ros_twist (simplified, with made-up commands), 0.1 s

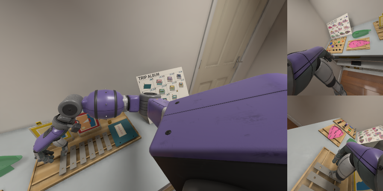R 537 -140 63, 2 2 -100, 54 84 3, 26, tips 15 27 125, 21 67 125, 4 67 125, -13 68 122. L 290 380 362, 0 0 -100, -100 0 0, 96, tips 15 12 123, 21 -106 124, 4 -106 125, -13 -107 122. Base. Head -65 30. Camera 140 -82 464, 36 -79 -50, -91 -42 0

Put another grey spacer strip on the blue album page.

right_twist: {linear: {x: -0.003, y: -0.005, z: -0.055}, angular: {x: 0.00, y: 0.00, z: 0.00}}
right_gripper: {position: 0.025}
right_thumb: {thumb_x: 0.000, thumb_y: 0.000, thumb_z: 0.000}
right_index: {index_x: 0.000, index_y: 0.000, index_z: 0.000}
right_middle: {middle_x: 0.000, middle_y: 0.000, middle_z: 0.000}
right_ring: {ring_x: 0.000, ring_y: 0.000, ring_z: 0.000}
left_twist: {linear: {x: 0.000, y: 0.000, z: 0.000}, angular: {x: 0.00, y: 0.00, z: 0.00}}
left_gripper: {position: 0.096}
left_thumb: {thumb_x: 0.000, thumb_y: 0.000, thumb_z: 0.000}
left_index: {index_x: 0.000, index_y: 0.000, index_z: 0.000}
left_middle: {middle_x: 0.000, middle_y: 0.000, middle_z: 0.000}
left_ring: {ring_x: 0.000, ring_y: 0.000, ring_z: 0.000}
cmd_vel: {linear: {x: 0.000, y: 0.000}, angular: {z: 0.00}}
head: {pan: 0.00, tilt: 0.00}
